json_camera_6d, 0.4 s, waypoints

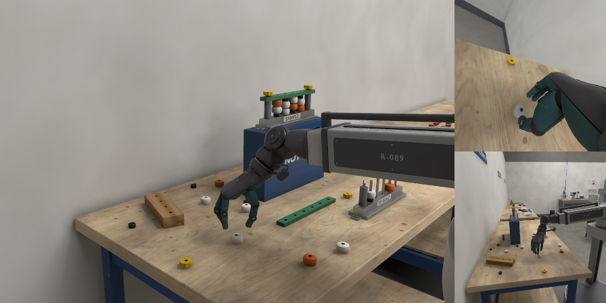R 24 178 1103, 0 96 27, -100 2 -9, 44, tips 15 18 122, 21 77 123, 4 77 123, -12 77 119, -28 79 107. Base. Camera 526, 0 -96 -27
{"arm": {"position": [0.024, 0.178, 1.103], "rotation": [0.092, 0.271, -0.958, -0.996, 0.023, -0.090], "gripper": 0.044, "thumb": [0.015, 0.018, 0.122], "index": [0.021, 0.077, 0.123], "middle": [0.004, 0.077, 0.123], "ring": [-0.012, 0.077, 0.119], "little": [-0.028, 0.079, 0.107]}, "base": [0.000, 0.000, 0.000]}

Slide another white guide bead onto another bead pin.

{"arm": {"position": [0.024, 0.208, 1.112], "rotation": [0.092, 0.271, -0.958, -0.996, 0.023, -0.089], "gripper": 0.035, "thumb": [0.015, 0.023, 0.122], "index": [0.021, 0.067, 0.123], "middle": [0.004, 0.073, 0.123], "ring": [-0.012, 0.074, 0.119], "little": [-0.028, 0.075, 0.108]}, "base": [0.000, 0.000, 0.000]}
